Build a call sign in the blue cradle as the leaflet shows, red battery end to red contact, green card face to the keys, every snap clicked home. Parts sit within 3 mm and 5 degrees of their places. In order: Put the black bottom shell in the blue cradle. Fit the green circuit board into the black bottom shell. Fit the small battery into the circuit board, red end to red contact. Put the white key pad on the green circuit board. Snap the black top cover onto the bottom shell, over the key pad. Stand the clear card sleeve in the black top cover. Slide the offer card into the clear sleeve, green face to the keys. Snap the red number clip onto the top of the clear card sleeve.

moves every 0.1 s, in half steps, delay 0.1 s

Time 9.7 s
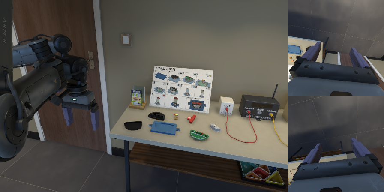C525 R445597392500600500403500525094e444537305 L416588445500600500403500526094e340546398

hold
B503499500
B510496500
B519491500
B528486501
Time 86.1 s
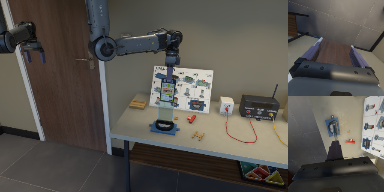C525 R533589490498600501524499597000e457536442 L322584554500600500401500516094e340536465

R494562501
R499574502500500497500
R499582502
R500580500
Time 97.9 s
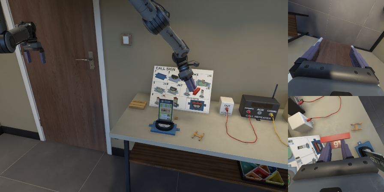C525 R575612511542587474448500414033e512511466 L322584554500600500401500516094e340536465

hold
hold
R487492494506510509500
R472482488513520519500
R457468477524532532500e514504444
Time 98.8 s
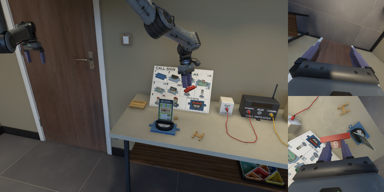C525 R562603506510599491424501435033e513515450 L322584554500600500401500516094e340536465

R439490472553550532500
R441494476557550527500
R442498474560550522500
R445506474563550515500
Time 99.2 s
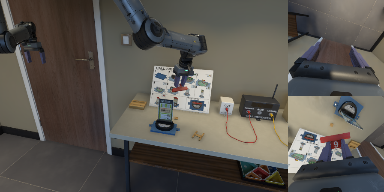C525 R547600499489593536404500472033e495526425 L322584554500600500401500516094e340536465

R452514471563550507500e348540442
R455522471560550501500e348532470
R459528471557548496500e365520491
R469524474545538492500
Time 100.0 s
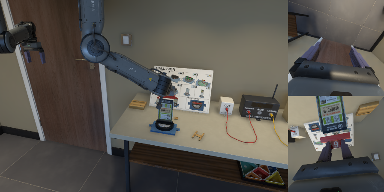C525 R533607489522550584403500525033e456533418 L322584554500600500401500516094e340536465

hold
hold
R496506502500498500500
R494512501500496500500
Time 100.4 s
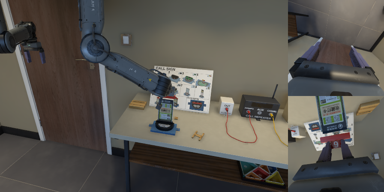C525 R533607490521550584403500525033e457533418 L322584554500600500401500516094e340536465

R497510500
R500506500
R499508502
R500512500
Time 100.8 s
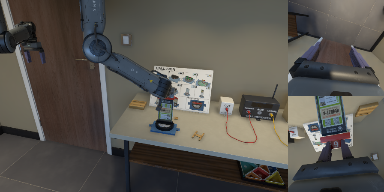C525 R532609490520550584403500524033e458533418 L322584554500600500401500516094e340536465

R500516500
R500518500
R500520500
R498522499
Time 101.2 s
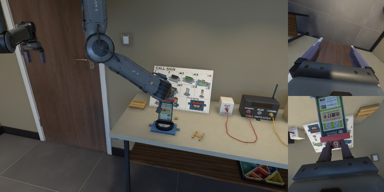C525 R532613490520549585403500523033e461533419 L322584554500600500401500516094e340536465

R498514499
hold
hold
R497506498
R497500498494500501515
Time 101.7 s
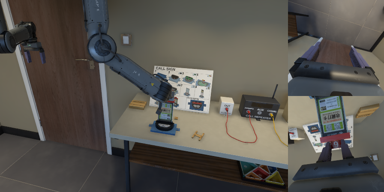C525 R533613490520548585403500523033e461533419 L322584554500600500401500516094e340536465

R498500499
hold
hold
hold
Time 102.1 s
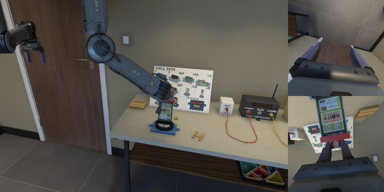C525 R532613490520550584403500523034e461533419 L322584554500600500401500516094e340536465

hold
R500498500
R497488493
R497478483
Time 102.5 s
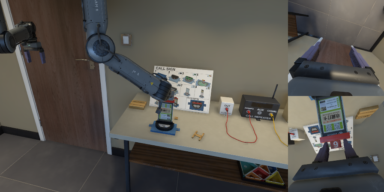C525 R532613490520550584403500523048e460533418 L322584554500600500401500516094e340536465

R493464471
R491450464
R488444458e461490473
R489442456
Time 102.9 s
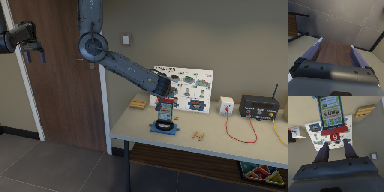C525 R530604483520551584403500523048e452531412 L322584554500600500401500516094e340536465

R490442459
R490446462
R493458471503500500500
R497472481
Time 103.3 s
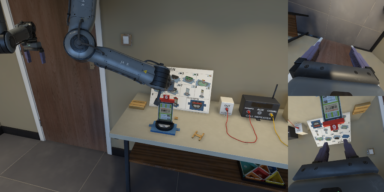C525 R528591474520551584403500523048e446528406 L322584554500600500401500516094e340536465

R499486492
R500496497
hold
R500500500
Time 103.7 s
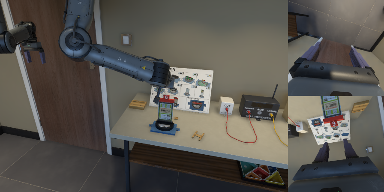C525 R528589472520550584403500524048e446527405 L322584554500600500401500516094e340536465

hold
hold
hold
hold
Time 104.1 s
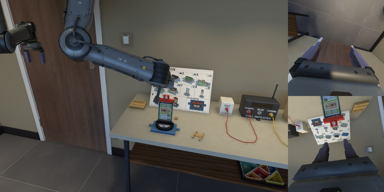C525 R528589472520550584403500523048e446527405 L322584554500600500401500516094e340536465

hold
hold
hold
hold
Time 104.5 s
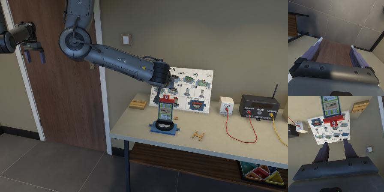C525 R528589472520550584403500523048e446527405 L322584554500600500401500516094e340536465

done
